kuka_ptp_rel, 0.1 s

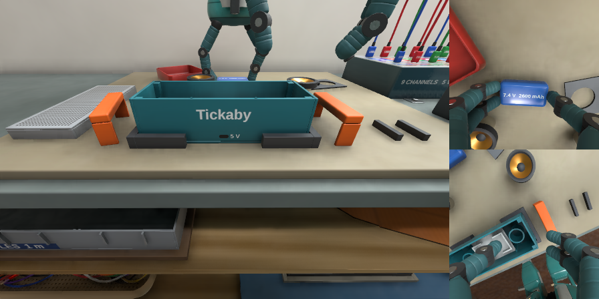R joints 108 55 -67 117 -80 94 22, 403 -78 109, -1 0 -100, -42 -91 0, 61, tips 0 -40 145, 12 38 147, -12 38 146. L joints 113 25 -83 56 -82 85 -35, 591 -16 36, 0 -1 -100, 1 -100 1, 62, tips 0 40 145, 12 -40 146, -12 -40 146. Torso joints 425. Base. Head 0 33. Camera 191 0 118, 83 0 -55, 0 -100 0

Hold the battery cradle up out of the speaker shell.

R: PTP_REL {A1 0.32, A2 -3.67, A3 -0.91, A4 -1.93, A5 -1.13, A6 -0.62, A7 -5.07}
R: GRIP(61.3)
L: GRIP(47.4)
